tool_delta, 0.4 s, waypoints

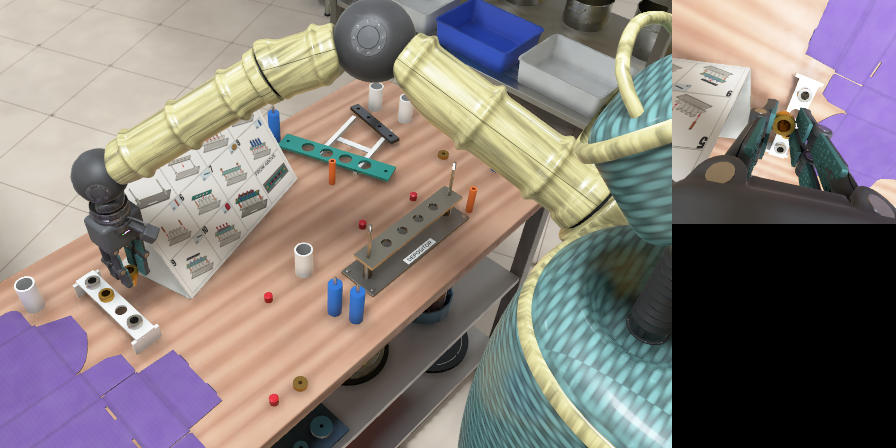R -366 949 795, -1 100 2, -62 1 -78, 26. Base. Camera 1106, 1 72 69, 100 -2 0

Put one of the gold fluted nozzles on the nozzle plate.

R577383457499501454474 B500500500
